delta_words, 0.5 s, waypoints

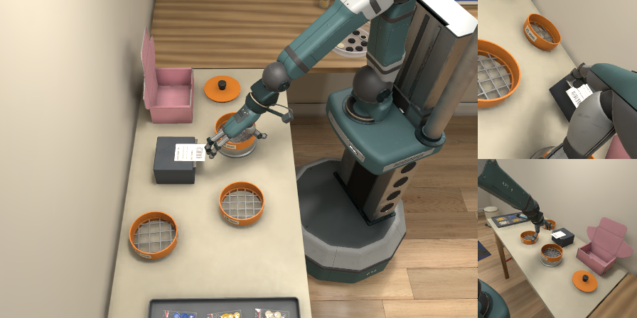R 9 997 781, 0 100 -1, -91 0 -41, 96, tips 15 -33 109, 22 127 110, 4 128 111. Base. Camera 1904, 1 80 60, 100 -1 0

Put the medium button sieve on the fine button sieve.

R right 12 down 16 near 123 tipaway 1 ccw 14t500500500i499500499m500500500 B500500500
